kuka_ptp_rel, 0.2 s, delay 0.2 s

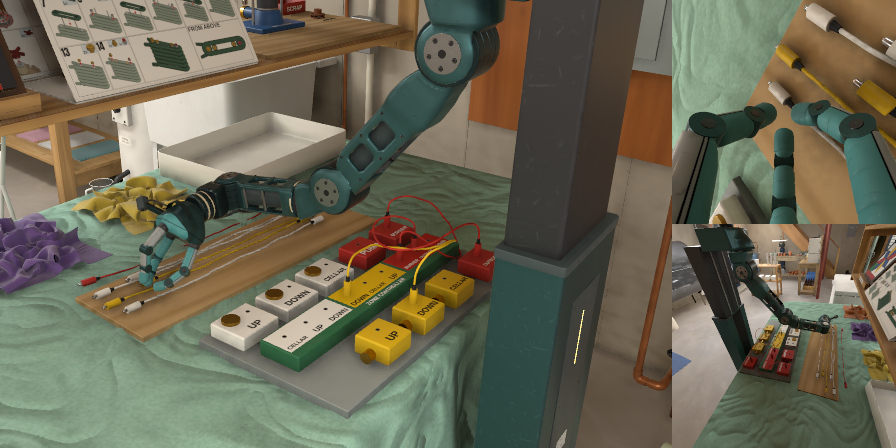R joints -3 31 51 86 -83 83, 553 241 848, 4 71 -71, -4 -71 -71, 16, tips 0 -16 153, 14 8 153, -14 8 153. Torso joints 671. Base. Camera -465 1075 1549, 53 -74 -42, -81 -59 2

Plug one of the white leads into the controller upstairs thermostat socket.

PTP_REL {A1 -1.00, A2 2.11, A3 -6.40, A4 0.96, A5 1.27, A6 -4.12}
